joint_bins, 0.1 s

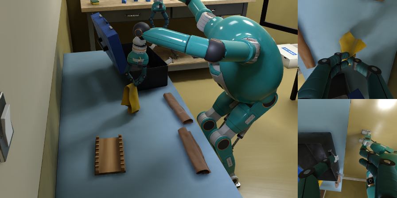R joints 138 123 -82 117 129 -97 -158, 357 -368 202, 4 35 -94, -99 -12 -9, 60, tips 0 -40 146, 12 38 147, -12 37 147. L joints 130 67 -82 73 -79 91 27, 642 248 157, 14 -2 -99, 98 -15 14, 0, tips 0 9 144, 12 -3 146, -12 -3 145. Torso joints 337. Base. Camera 874 1449 788, -21 -84 -51, -97 24 0

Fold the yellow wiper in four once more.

128 128 128 128 128 128 128 122 128 128 128 128 128 128 128 128 128 128 128 128 128 128 128 128 0 128 128 128 128 128 128 128 128 128 128 128 128 128
